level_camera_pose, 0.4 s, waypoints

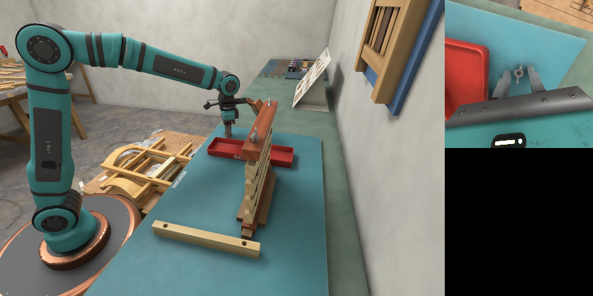R 5 470 846, 0 100 0, -12 0 99, 36. Camera 1270, -2 54 84, 100 4 0
R501617462500600500488500599036

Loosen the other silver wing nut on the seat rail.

R497583450500600500529500596036
